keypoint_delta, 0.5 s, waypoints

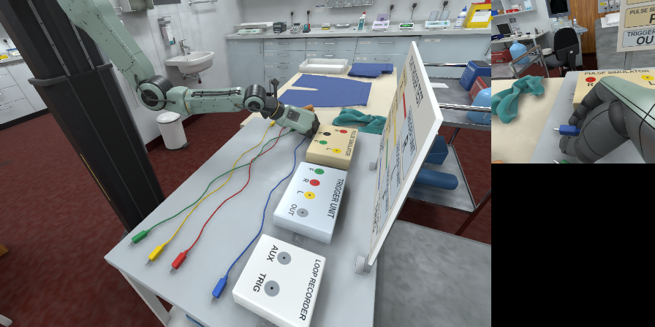R 210 416 771, 40 74 54, 81 -1 -59, 10, tips 21 36 148, 21 78 150, 8 52 89, -13 49 80. Base. Camera 433, -5 59 80, 100 8 0

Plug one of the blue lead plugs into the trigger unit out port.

R507503495472501511484502515t495497500i499500500m500500501r500500499
